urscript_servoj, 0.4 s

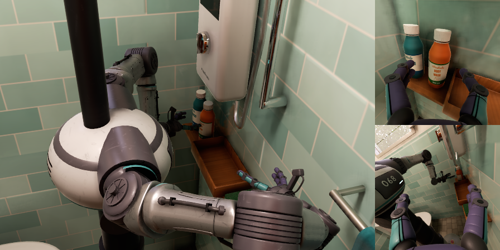R joints 130 46 18 106 36 -69 -26, 295 -110 301, -15 99 -7, 94 12 -33, 83, tips 0 -50 96, 8 49 97, -8 49 97. L joints 92 61 10 117 -34 97 66, 298 374 116, 91 39 -14, 40 -92 1, 67, tips 0 39 96, 8 -39 97, -8 -39 97. Torso joints 467. Camera -36 -631 844, 25 78 -58, 96 -29 3
servoj([2.2668, 0.8085, 0.3158, 1.8445, 0.6292, -1.2093, -0.4494]) # right
rq_move(0) # right
set_thumb([0.000, -0.050, 0.096]) # right
set_index([0.008, 0.049, 0.097]) # right
set_middle([-0.008, 0.049, 0.097]) # right
servoj([1.6021, 1.0632, 0.1723, 2.0404, -0.6011, 1.6892, 1.1544]) # left
rq_move(51) # left
set_thumb([0.000, 0.039, 0.096]) # left
set_index([0.008, -0.039, 0.097]) # left
set_middle([-0.008, -0.039, 0.097]) # left
set_torso([0.467])

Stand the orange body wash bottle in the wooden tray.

servoj([2.2677, 0.8091, 0.3154, 1.8458, 0.6290, -1.2087, -0.4496]) # right
servoj([1.5365, 0.9726, 0.2730, 1.7961, -0.5070, 1.5202, 1.2434]) # left
set_thumb([0.000, 0.039, 0.097]) # left
